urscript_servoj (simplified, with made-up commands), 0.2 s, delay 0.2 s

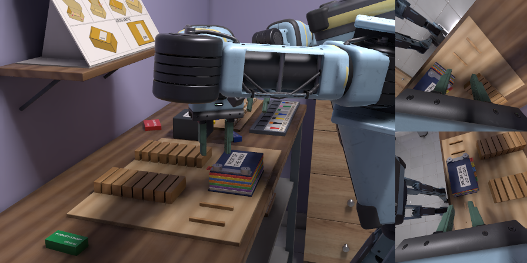R joints 97 71 -82 139 101 -59 -28, 320 -167 1018, 0 58 -82, 100 1 1, 32. L joints 116 44 -97 131 93 -85 -151, 345 158 1006, 0 0 -100, 85 52 0, 45. Torso joints 468. Base. Camera 73 1080 1357, 31 -90 -31, -95 -32 0
right: servoj([1.6912, 1.2471, -1.4258, 2.4220, 1.7606, -1.0296, -0.4860])
right: rq_move(180)
left: servoj([2.0330, 0.7701, -1.7013, 2.2951, 1.6248, -1.4787, -2.6441])
left: rq_move(152)
set_torso([0.468])
set_base([0.000, 0.000, 0.0000])

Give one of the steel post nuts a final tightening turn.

right: servoj([1.6990, 1.2869, -1.4091, 2.4213, 1.8109, -1.0517, -0.5300])
left: servoj([2.0772, 0.8850, -1.7120, 2.3416, 1.6657, -1.4961, -2.6082])
